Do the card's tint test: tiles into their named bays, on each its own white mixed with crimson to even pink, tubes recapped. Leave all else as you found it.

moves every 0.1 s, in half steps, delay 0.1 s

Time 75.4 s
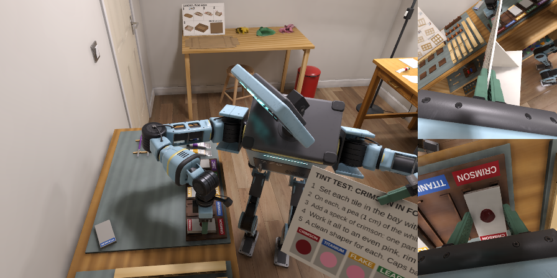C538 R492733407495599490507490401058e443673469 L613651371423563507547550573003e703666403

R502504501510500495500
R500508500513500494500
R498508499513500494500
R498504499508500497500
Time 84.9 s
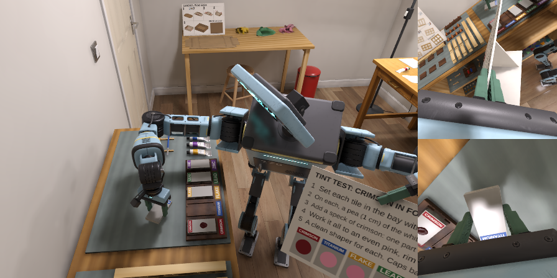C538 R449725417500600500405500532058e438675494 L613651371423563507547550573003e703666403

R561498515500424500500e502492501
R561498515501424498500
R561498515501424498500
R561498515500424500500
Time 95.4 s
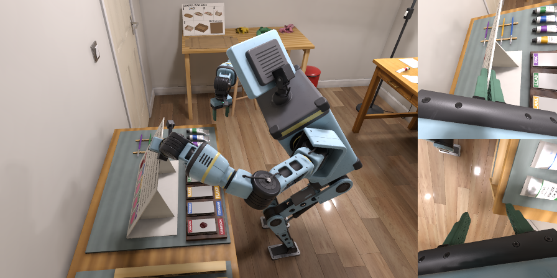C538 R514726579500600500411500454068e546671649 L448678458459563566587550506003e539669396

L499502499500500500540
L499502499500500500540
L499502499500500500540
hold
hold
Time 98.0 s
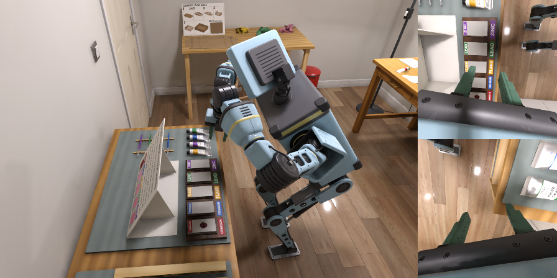C538 R514726579500600500411500454068e546671649 L507673466489598516598513487044e548650395

L501556501
L501530501500500500500
L500508500
hold
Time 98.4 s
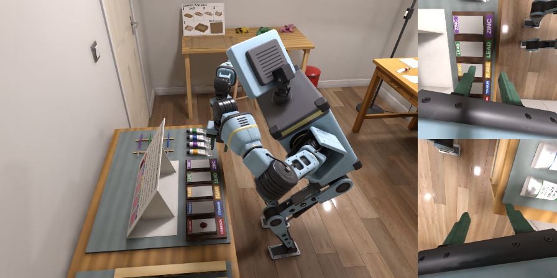C538 R514726579500600500411500454068e546671649 L508686466491598515598511487044e548654393

hold
E508500
E531500
E564500
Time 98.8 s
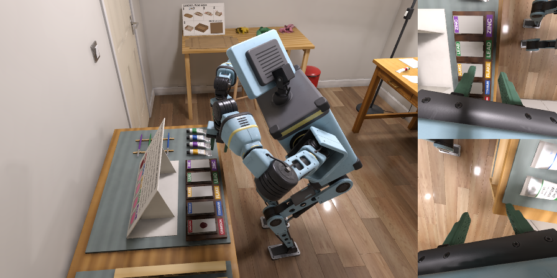C538 R514726579500600500411500454068e546671649 L508686466491598515598511487044e548654393

E597500
E618500
E624500
E613500
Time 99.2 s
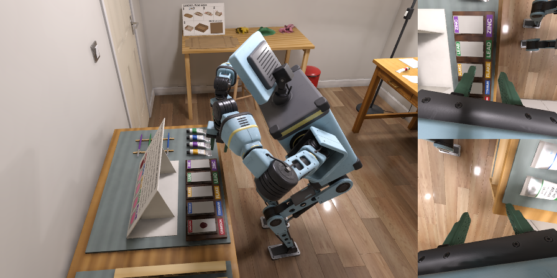C538 R514726579500600500411500454068e546671649 L508686466491598515598511487044e548654393

E586500
hold
hold
hold
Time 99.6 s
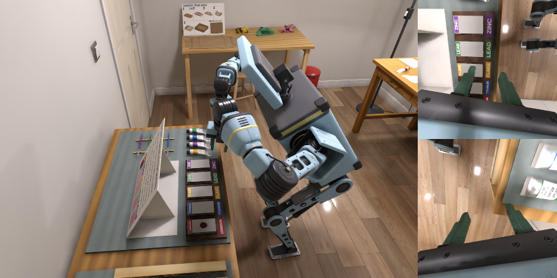C538 R514726579500600500411500454068e546671649 L508686466491598515598511487044e548654393

hold
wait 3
B500501501
B497505503
B491512506
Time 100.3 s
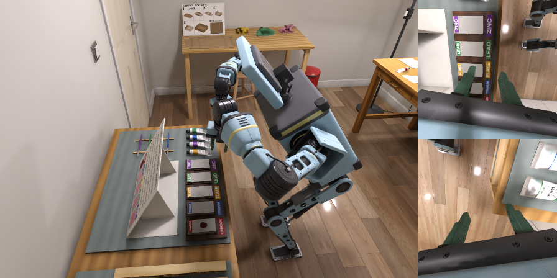C538 R514726578500600500411500454068e546671649 L508686466491598515598511487044e548654392

B486519510
B482525514
B479530516
B478532517
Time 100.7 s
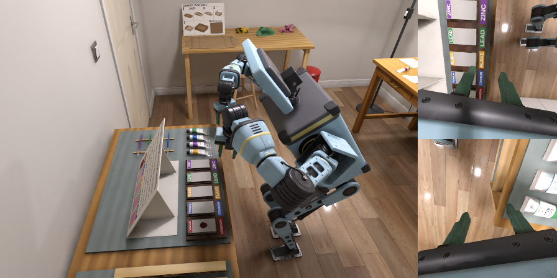C538 R519726567500600500413500451068e548671640 L517686454490598515599511490044e558654384

B477532517
B478530517
B481526515
B485521512
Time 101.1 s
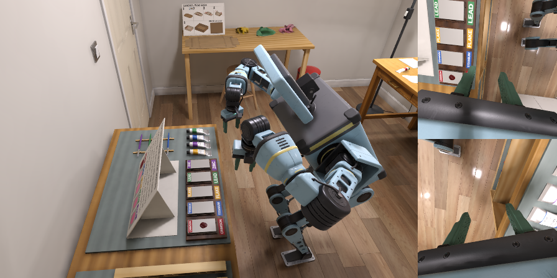C538 R528726549500600500415500447068e553671623 L532686436489598514599511495044e576654368

B490515508
B495508504
hold
hold
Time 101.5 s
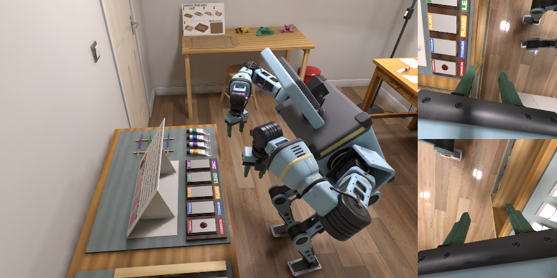C538 R532726541500600501417500445068e556671615 L538686429489598514599511497044e586654360

hold
hold
hold
hold
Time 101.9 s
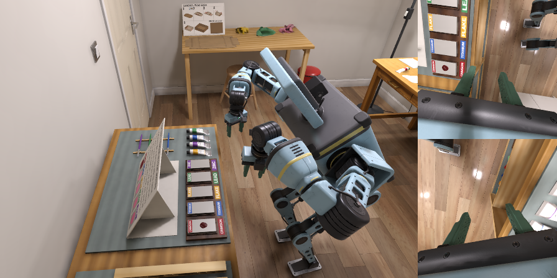C538 R531726542500600500417500445068e556671615 L537686429489598514599511497044e586654360

R498500500500502500495
R489500493494516499500
R476498483488532499495 L498500502502502500496
R461498473482552498495 L483494508506514501500
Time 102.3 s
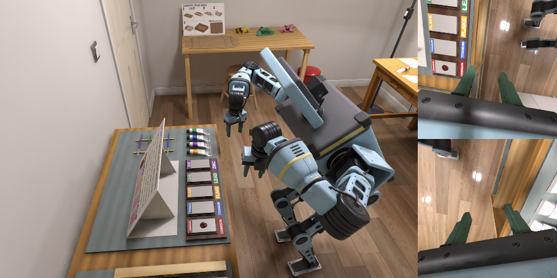C538 R530726541500600497412499452062e556671615 L537686429489598514599511497043e586654360

R449496468476566499500 L466488518514528504496
R444496465474572499495e496502498 L446482530523544507500
R442496465472574499500e496496496 L433480537531556510496
R440494465474574499495e493500495 L428482534537558512500
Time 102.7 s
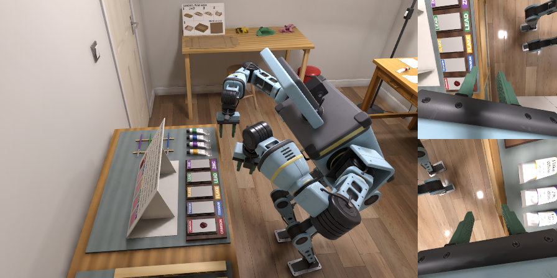C538 R519725534496598481400495500053e554672614 L529683434491595529595517474032e582657362

R440494465474574501500e491502493 L426486530540558517496
R439494467475574507500 L425492524542554523500
R437494471480574514500 L424498517543548527500
R435492470482574520500 L422506509547544532500
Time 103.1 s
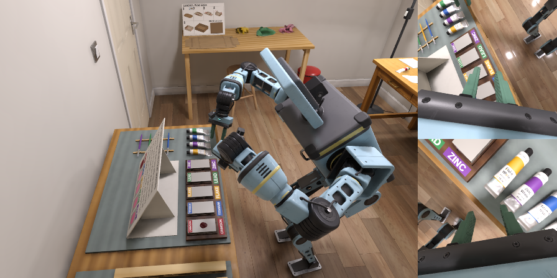C538 R505724527478593470416498554048e552672613 L512680440498581559574541446028e573666367

R435494472483574522500 L421518501548540534500
R436494475485574522500e460488459 L422534493550534538500
R436494477485574522500 L423546487552526540500
R442496479486568520500 L428562480550516542500
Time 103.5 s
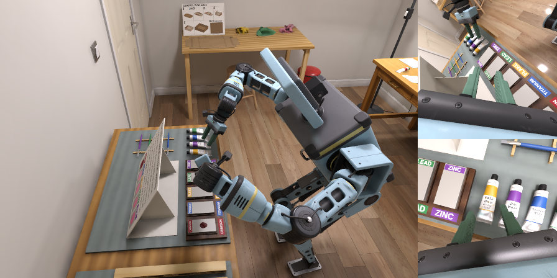C538 R491722521449584481458495590048e545671606 L495685440500554584543576452028e565681372

R454504483486558517500 L438570477546508539500
R471512491491538511500 L454562481535502530500
R488516497497516506500 L469546486524500521500
R496512502500506502500 L487524494511498513500
